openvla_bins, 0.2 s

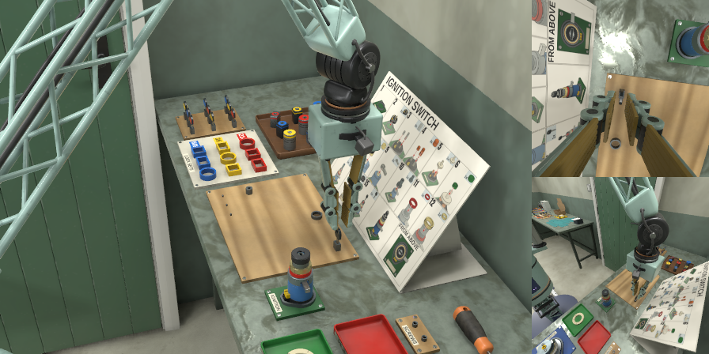R 149 78 1423, 2 83 55, -96 17 -22, 18. Base. Camera 938, -2 -83 -55

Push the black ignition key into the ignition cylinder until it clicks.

127 133 131 128 126 127 26 128 128 128
